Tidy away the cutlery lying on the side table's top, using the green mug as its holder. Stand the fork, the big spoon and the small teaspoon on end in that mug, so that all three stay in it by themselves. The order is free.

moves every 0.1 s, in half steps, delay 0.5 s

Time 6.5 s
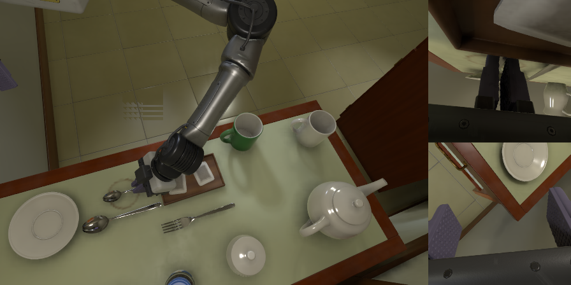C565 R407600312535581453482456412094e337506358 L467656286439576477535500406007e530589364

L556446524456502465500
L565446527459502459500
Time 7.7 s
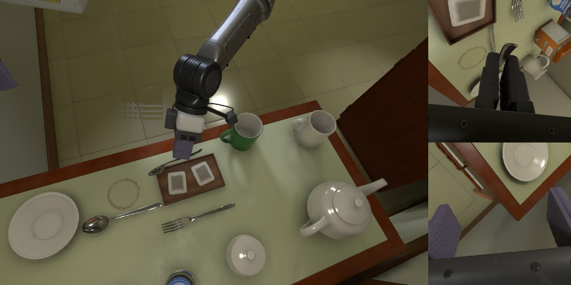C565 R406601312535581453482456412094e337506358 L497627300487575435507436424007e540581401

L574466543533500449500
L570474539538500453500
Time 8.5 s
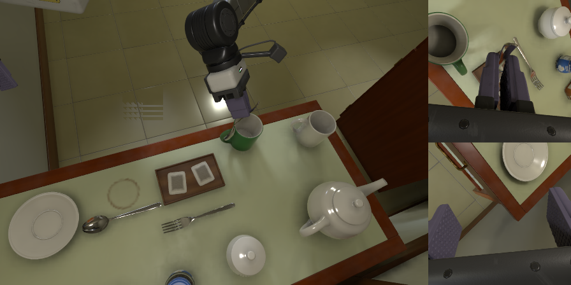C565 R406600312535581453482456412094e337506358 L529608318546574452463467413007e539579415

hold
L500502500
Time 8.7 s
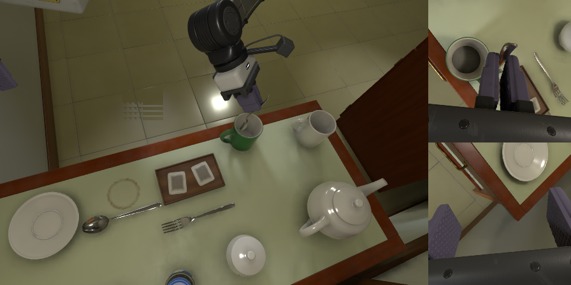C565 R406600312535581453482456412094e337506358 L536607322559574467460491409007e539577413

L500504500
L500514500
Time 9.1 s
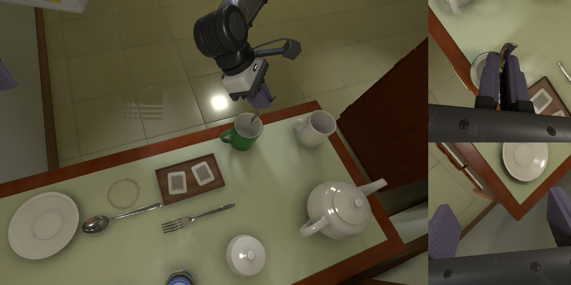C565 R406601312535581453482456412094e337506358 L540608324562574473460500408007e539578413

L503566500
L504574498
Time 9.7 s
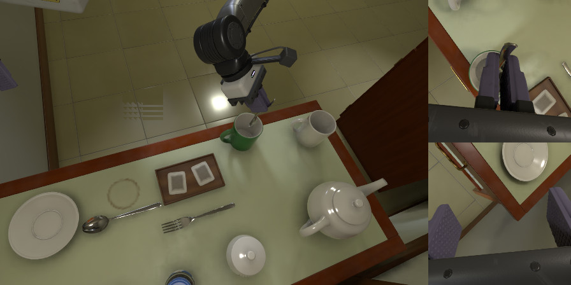C565 R406600312535581453482456412094e337506358 L540614324562574473460500408007e539578413

L503522500e501510496
L501510499
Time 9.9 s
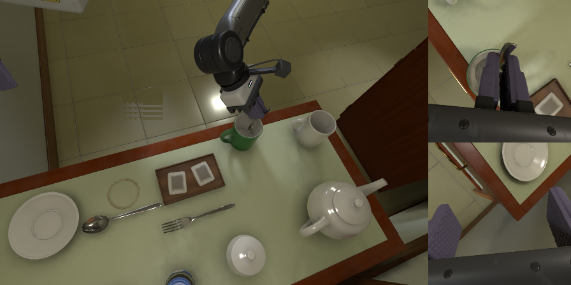C565 R406600312535581453482456412094e337506358 L541624324562574473460500408007e539577412

hold
hold
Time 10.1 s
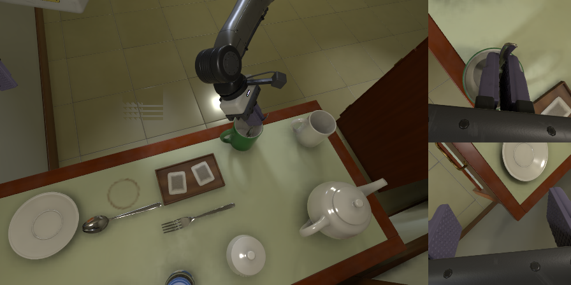C565 R406600312535581453482456412094e337506358 L541629324562574473460500408007e540577411

hold
L500500500500500500514
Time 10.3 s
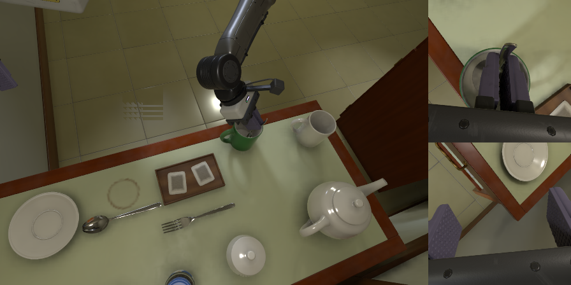C565 R406600312535581453482456412094e337506358 L542633324562574473460500408007e540577410

L500502500
hold
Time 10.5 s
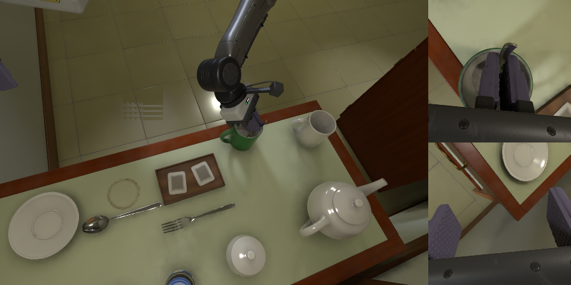C565 R406601312535581453482456412094e337506358 L542635324562574473460500408007e540579410

L500502500
hold
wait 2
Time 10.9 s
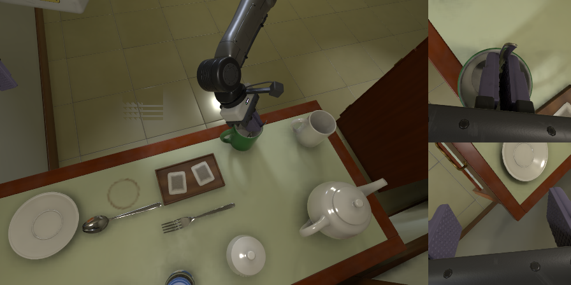C565 R406600312535581453482456412094e337506358 L542635323562574473460500408007e540579410

hold
L494490503
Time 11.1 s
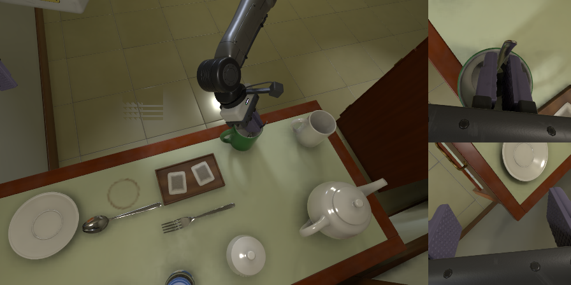C565 R406600312535581453482456412094e337506358 L542635323562574473460500408015e540579410

L486476506
L478462509
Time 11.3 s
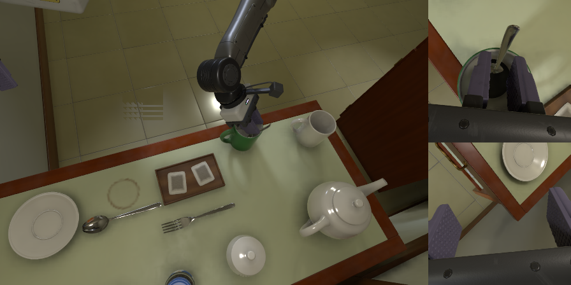C565 R406600312535581453482456412094e337506358 L542635323562574473460500408021e540579410

L472454510500498500515
L470456500492498506500
L471466487481500512500
L475480474468502523500
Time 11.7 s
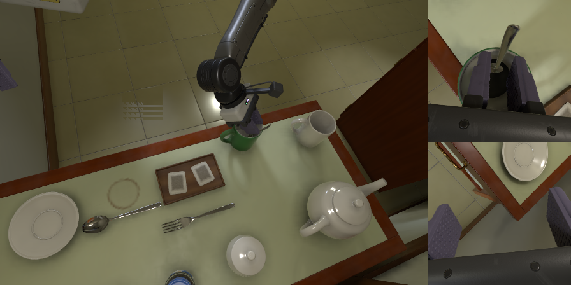C565 R406600312535581453482456412094e337506358 L542635324562574473460500408021e540579410

L476490464459500533500
L477498454457500544500
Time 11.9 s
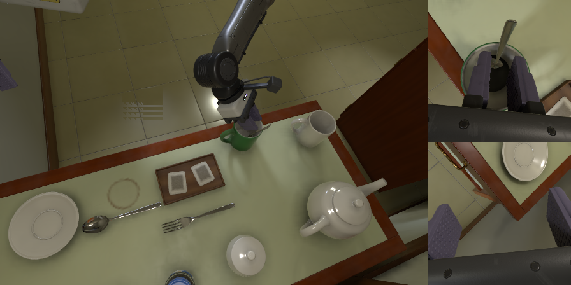C565 R406600312535581453482456412094e337506358 L539630325562574473460500408021e539578412

L476506449460500550500e501512511
L481512444469500555500e500516500
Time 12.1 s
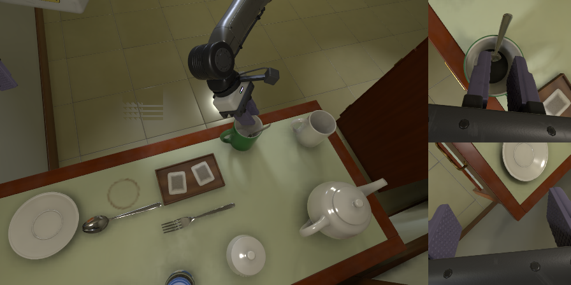C565 R406600312535581453482456412094e337506358 L535625325560575471461495408029e539578413

L480518441476498559500
L482524440483498560500
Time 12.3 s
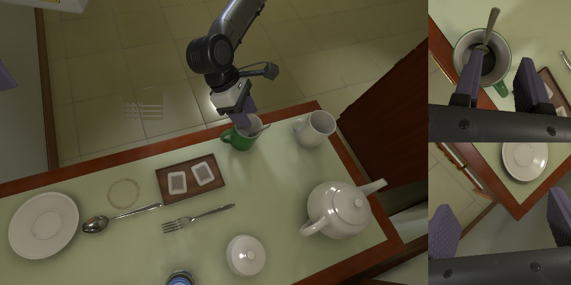C565 R406600312535581453482456412094e337506358 L533624322555575464461485409036e539578414

L482530437491498563500
L484532437500498562500
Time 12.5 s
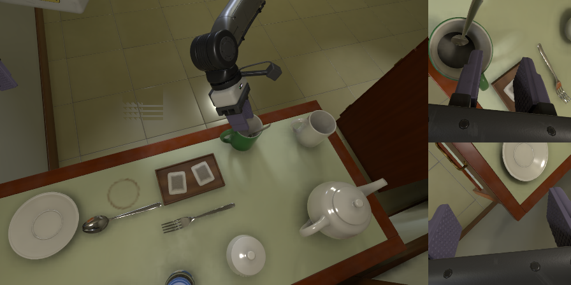C565 R406601312535581453482456412094e337506358 L531623318544576452465466413036e539579416

L486534438508498562500
L486536441518496560500
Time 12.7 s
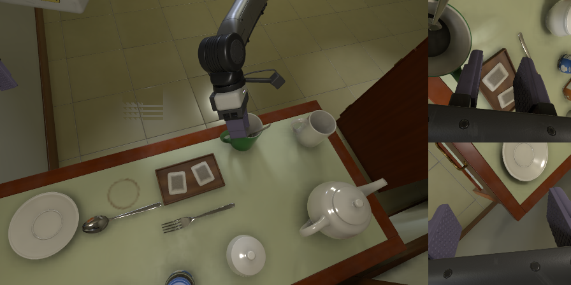C565 R406601312535581453482456412094e337506358 L529625313530577444473450418036e539580416

L488538443527496557500
L486538444533494552500
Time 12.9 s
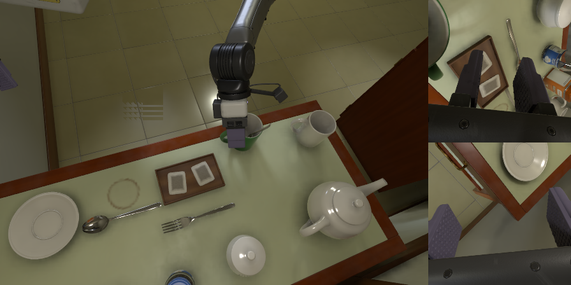C565 R406600312535581453482456412094e337506358 L526628305509578438488439421036e540581411

L486536447539494546500
L488536451546494539500
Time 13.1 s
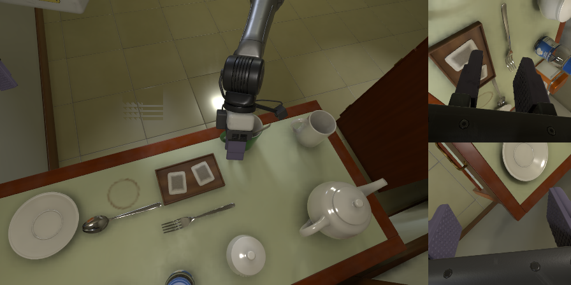C565 R406600312535581453482456412094e337506358 L525631298492579439503439421036e540581404

L489534455548494533500e465508381
L491532459539496522500
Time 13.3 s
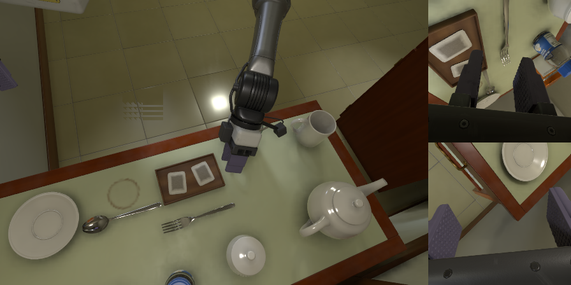C565 R407600312535581453482456412094e337506358 L524634294480580443513445418036e540581400

L494528462527498512500
L496528469514498505500
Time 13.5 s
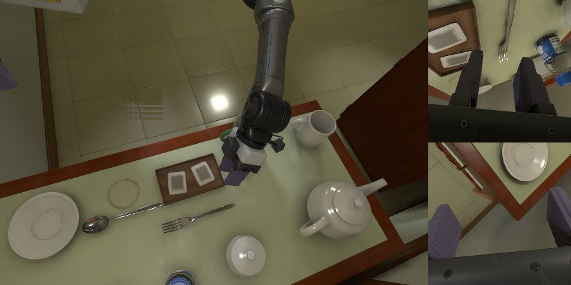C565 R407600312535581453482456412094e337506358 L523638288465581452524458412036e538582390

L495522473
L498514485
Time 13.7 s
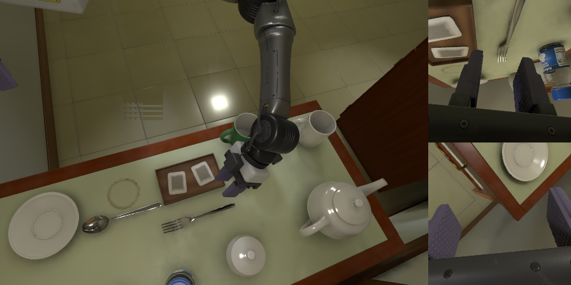C565 R407600312535581453482456412094e337506358 L521642282452582468531481407036e534584372

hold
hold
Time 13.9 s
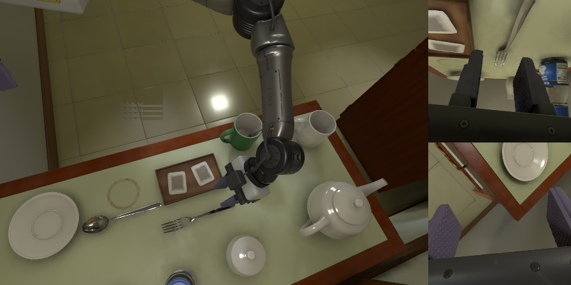C565 R406600312535581453482456412094e337506358 L520645278447581476533493406036e532584367

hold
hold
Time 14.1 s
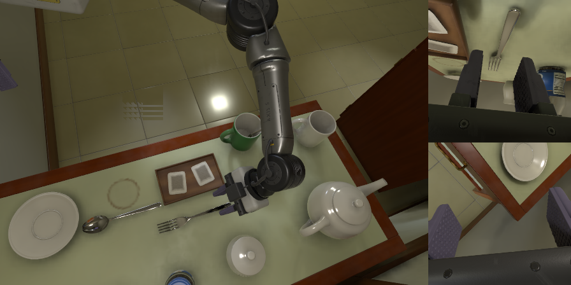C565 R406600312535581453482456412094e337506358 L520648274445581481534500406036e527586359

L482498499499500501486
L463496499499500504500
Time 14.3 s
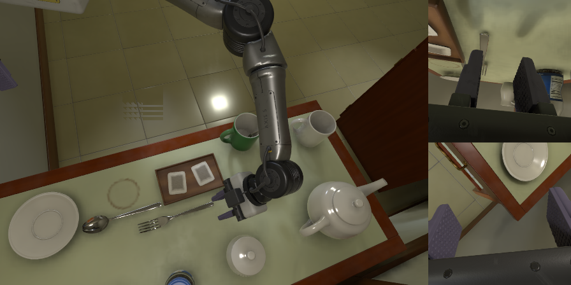C565 R406600312535581453482456412094e337506358 L519649273445581481534500406036e527587358

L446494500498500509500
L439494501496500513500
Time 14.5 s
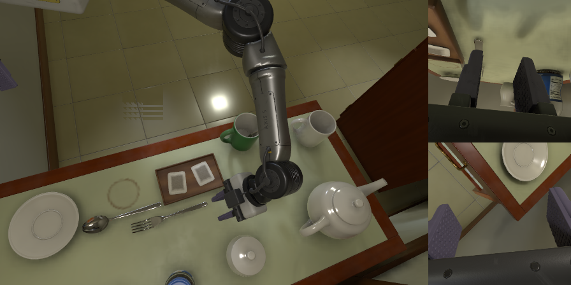C565 R406600312535581453482456412094e337506358 L519649273445581481534500406036e527587358

L435496500495500512500
L436500501496500507500
